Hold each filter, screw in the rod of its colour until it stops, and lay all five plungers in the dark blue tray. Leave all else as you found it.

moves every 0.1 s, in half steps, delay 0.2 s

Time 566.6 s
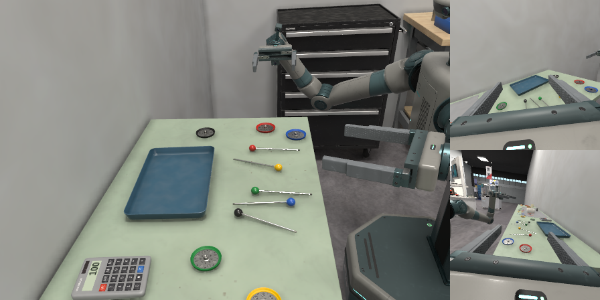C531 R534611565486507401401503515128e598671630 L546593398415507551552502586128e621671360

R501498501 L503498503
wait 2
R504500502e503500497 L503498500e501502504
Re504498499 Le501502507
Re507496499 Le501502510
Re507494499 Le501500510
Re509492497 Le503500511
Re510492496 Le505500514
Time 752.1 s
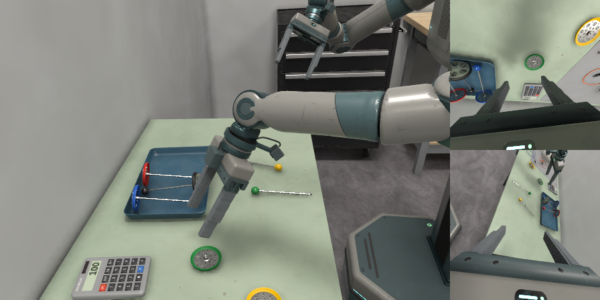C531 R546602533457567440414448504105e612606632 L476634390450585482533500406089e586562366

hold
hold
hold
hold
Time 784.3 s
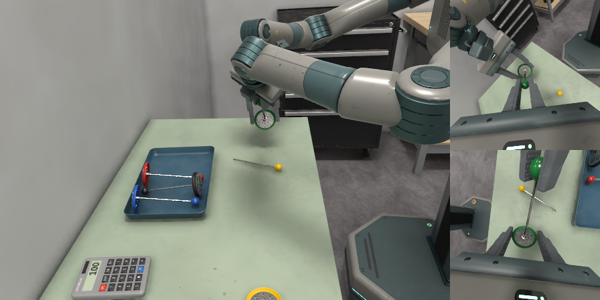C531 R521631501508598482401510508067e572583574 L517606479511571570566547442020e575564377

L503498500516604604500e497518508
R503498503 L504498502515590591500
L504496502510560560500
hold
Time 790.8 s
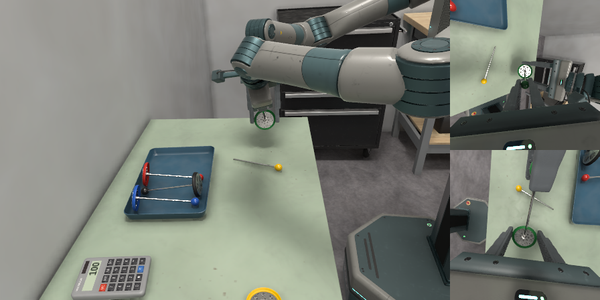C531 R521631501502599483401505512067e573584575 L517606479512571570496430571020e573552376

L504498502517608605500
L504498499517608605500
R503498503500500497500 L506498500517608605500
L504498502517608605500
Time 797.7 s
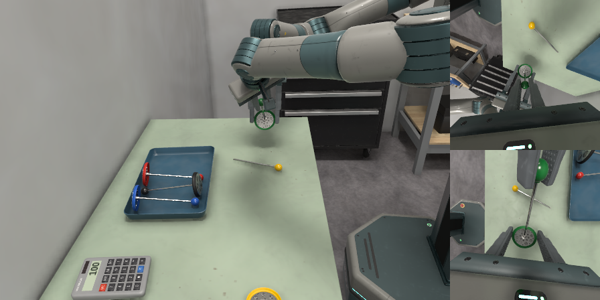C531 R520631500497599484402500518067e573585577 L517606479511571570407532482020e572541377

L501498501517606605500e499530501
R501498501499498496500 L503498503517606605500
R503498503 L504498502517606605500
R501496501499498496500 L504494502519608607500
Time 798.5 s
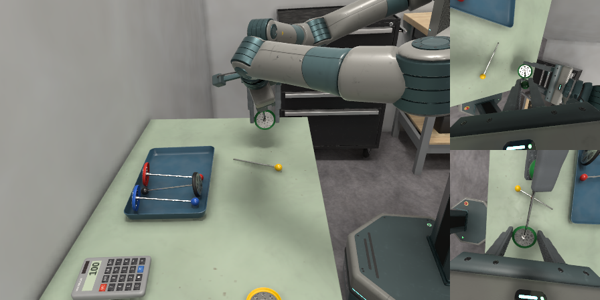C531 R521631500500599483401503514067e572586576 L517606479511571570484432572020e573551376

L504498502517608605500
R504500502499500496500 L506500500517608605500
R501500501499500496500 L503500500517608605500
R503498503499498496500 L503498500517606605500e500526506
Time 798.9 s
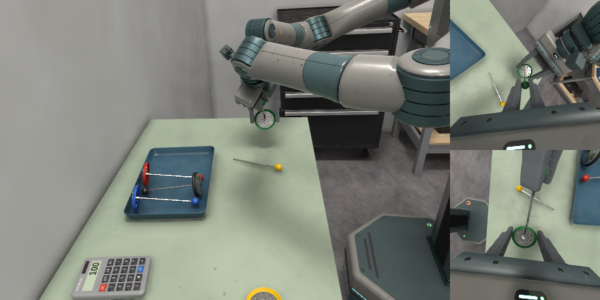C531 R521631500502598483401504512067e572584576 L517606479511571570565442548020e574556376

L503498500517606605500
R503498503500498497500 L504498502517606605500
R503498503500498497500 L504498502517608605500
R503498503500498497500 L504498502516608606500e496520510
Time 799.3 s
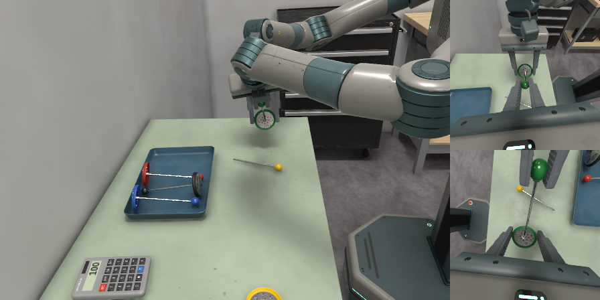C531 R521631500504598482401506511067e572584575 L517606479511570570599494490020e575560376

R503498503500498497500 L504496502516608606500
R503498503500498497500 L503496500517608605500
L503496500516608604500
R503498503499498499500 L503498500516608604500
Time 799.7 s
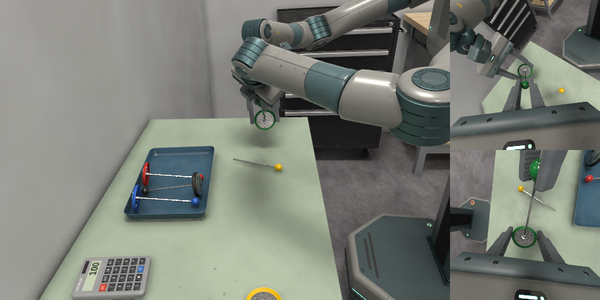C531 R521631500507598482401508510067e572583575 L517606479511571570561551439020e575564377

R503498503500498500500 L503498500516606606500
L503498500515596597500
L503496500510566565500
Le494500506
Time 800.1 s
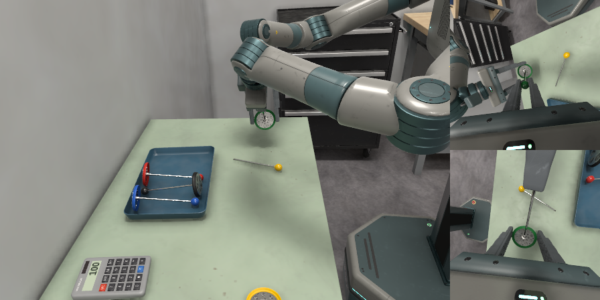C531 R521631500508598482401509509067e572583574 L517606479511570570479571433020e575568378

hold
hold
hold
L503496500499500501513
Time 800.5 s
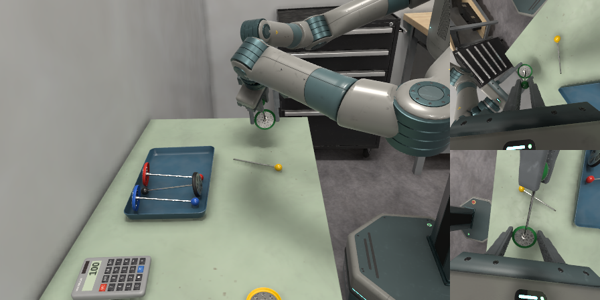C531 R521631500508598482401509509067e572583574 L517606479512570570451565442020e575570379

hold
hold
L503498503
hold
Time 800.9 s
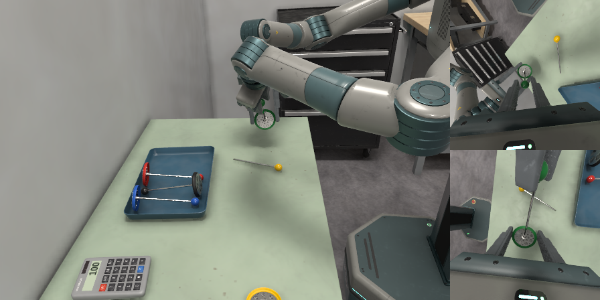C531 R521631501508598482401509508067e572583574 L517606479511571570451565442033e575569378

L503498503496476476500
L503498503492442442500
L501498501485412412500
L504498502483398398500
R503498500499502501500 L504498502483394395500
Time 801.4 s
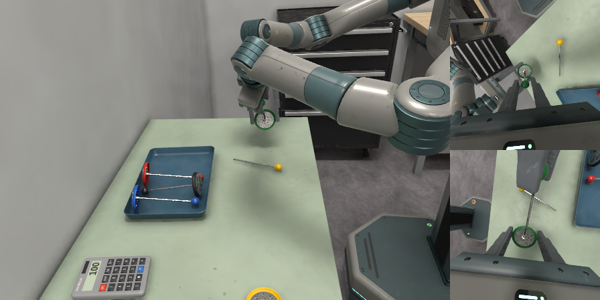C531 R521631501508598482401509508067e572583574 L517606479511571570466569436033e575569378

R501498501500502503500 L504498502483392395500
R501498501500504503500 L503498500483392395500e494472497
R501498501501504504500 L501496501483394395500
L501496501481394393500
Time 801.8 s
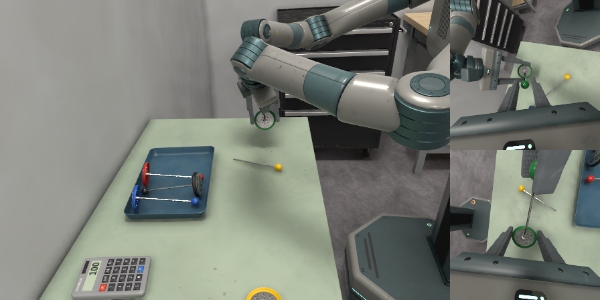C531 R521631500507598482401509509067e572583575 L517606479512571570548558434033e575566377

R501498501500502503500 L503498503481394393500
R503496503500502503500 L503496503481392393500
R503496503500504503500 L504498502481392396500
R504496502501504504500 L504496502481392396500
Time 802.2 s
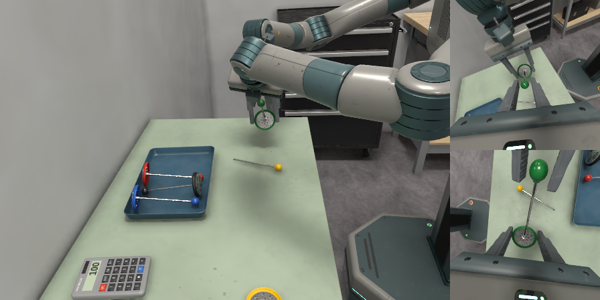C531 R521631500505598483401507511067e572584575 L517606479512571570598504479033e574561377

R503498500 L504498502483394395500
R503498500500502503500 L501498501483394395500e496476501
R501498501500502503500 L501498501483394395500
R501498501498504504500 L501496501481394396500
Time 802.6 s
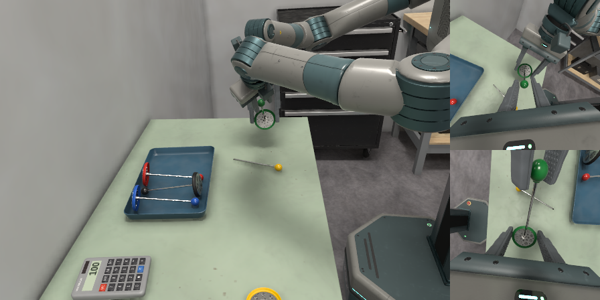C531 R521631501503599483401505513067e572584576 L517606479512571570576448540033e574557376

Re503510497 L501498501481392396500
R504498502500504503500 L504498502481392393500e496474501
R504496502500504503500 L503498500481392393500
R503496500501504504500 L503496500483394395500
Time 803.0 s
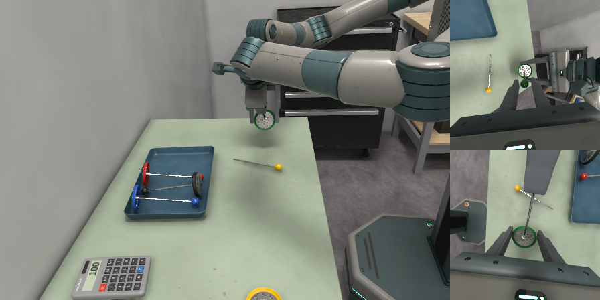C531 R520631501500599483401503515067e573585576 L517606479512571570499430571033e574553376

L501498501481394396500
R501498501501502504500 L503496503483394395500e490466507
R501498501500502503500 L503496503481394393500
R503498503500502503500 L503496503481394393500
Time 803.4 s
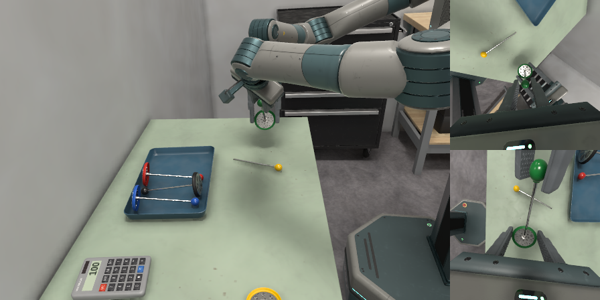C531 R520631500498599483401501517067e573585576 L517606479512570570422462551033e573548376

R503496503500502503500 L503496500481394393500
R503496503500502503500 L504498502481392396500
L503498500481394396500
L503498503486418419500
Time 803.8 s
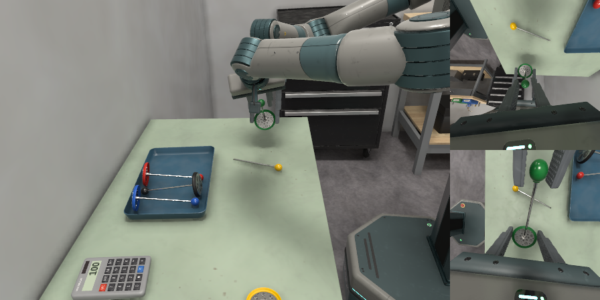C531 R520631501497599484402500518067e573586577 L517606479512570570403523493033e572542377

L501498501493452452500
R501498501 L503498503496482482500
hold
hold
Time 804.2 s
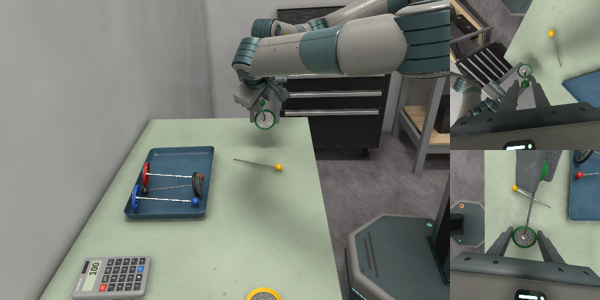C531 R520631501496599484402499518067e573587577 L517606479511570570440561448033e572537377

hold
L504498502500500500467
hold
hold
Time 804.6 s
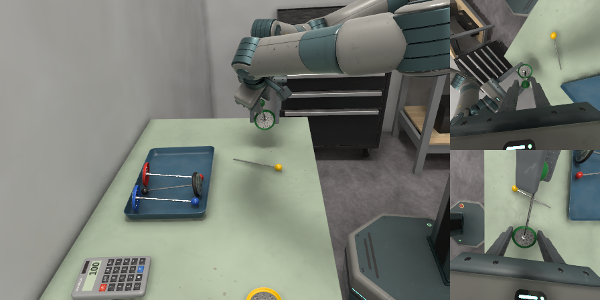C531 R520631500496599484402499518067e573586577 L517606479512571570442562447032e572537377

hold
L501496501503510511500
L501496501506542541500
R503496503499500499500 L501496501512574574500
R503498503500498497500 L503498503516596595500
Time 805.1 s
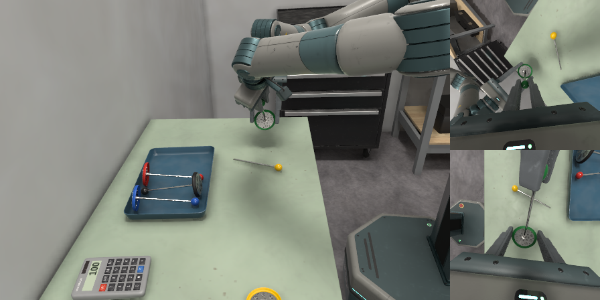C531 R520631500496599484402499518067e573586577 L517606479512571570441562448020e572537377

L504498502519604604500
R503498500500498497500 L503498500519606607500
R503498500499498499500 L503498500519608607500
R504498502499498496500 L504498502517608605500e498530504
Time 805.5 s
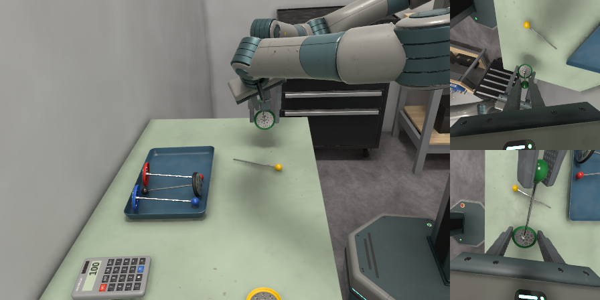C531 R520631501497599484402500518067e573586577 L517606479512571570404526490020e572542377

L504496502517606605500
R503498503499498496500 L504496502517606605500
L504498502519606607500
R501498501500498497500 L504498502519608607500
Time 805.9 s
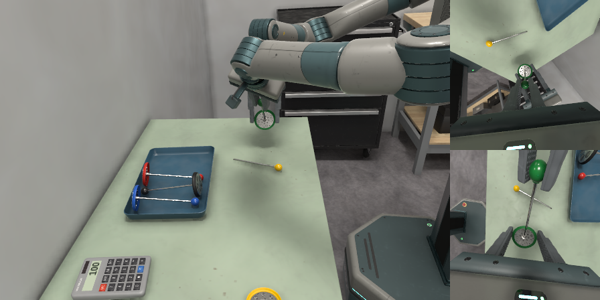C531 R520631500499599483401501516067e573585576 L517606479512571570420465549020e573547376

R501496501500498497500 L503496500519608607500
L504496502517608605500
R503498503499498496500 L504496502517608605500e498526504
R503498503 L504498502517608605500
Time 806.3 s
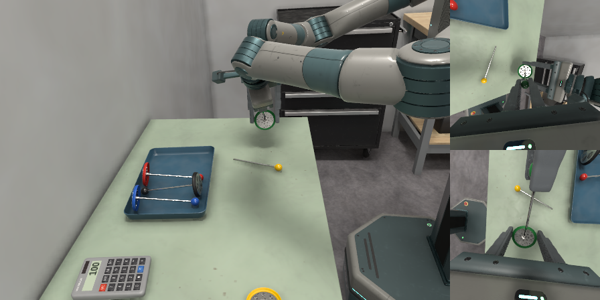C531 R520631500500599483401503514067e573584576 L517606479511571570494430572020e574553376

L504498502517608605500
R503496503500500497500 L503496500519608604500
R503496503499498496500 L503496500517608605500
R503498503 L504498502517608605500e497522508
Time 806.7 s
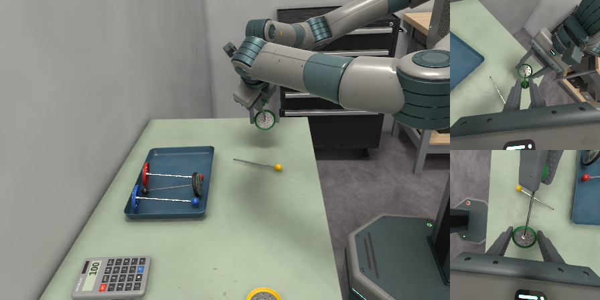C531 R521631500502599483401504512067e573585575 L517606479511571570573447542020e574557376

L504498502517608605500
R503498503499498499500 L504498502517608605500
R503498503500498497500 L504498502517608605500
L504496502517608605500
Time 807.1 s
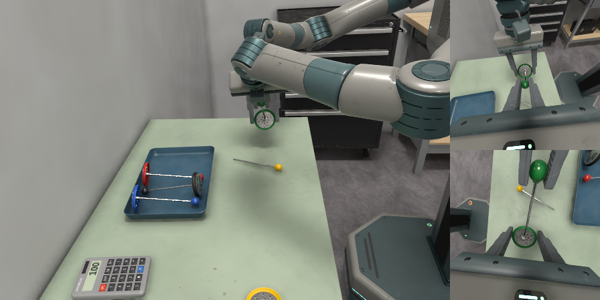C531 R521631500504598483401506511067e572584575 L517606479511571570598502482020e575561377

R503498500500498497500 L503498500516608606500
R504498502499498496500 L501496501516608606500e496520510
R504498502499496496500 L501498501517608608500
L501496501517608608500
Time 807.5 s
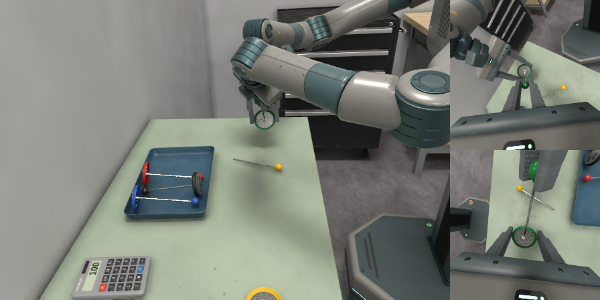C531 R520631501505598483401507511067e572584575 L517606479512570570553555435021e575566378

L504496502516598598500
L504496502511568567500
hold
hold
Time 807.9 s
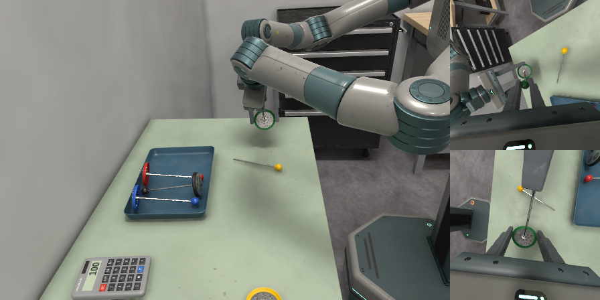C531 R520631500506598482401508510066e572584574 L517606479511571570470569435021e575569378

hold
hold
L503496503501500501522
hold
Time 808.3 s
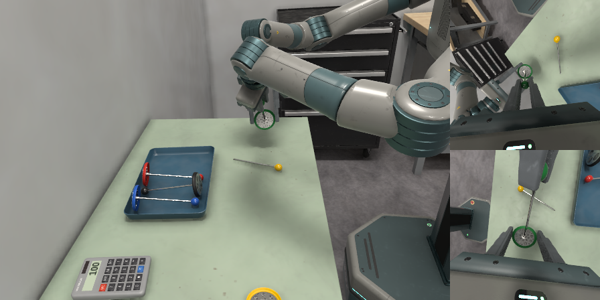C531 R520631501506598482401508510066e572584574 L517606479512571570451565442020e575570379

hold
hold
L503498500497498497500
L501498501496488487500
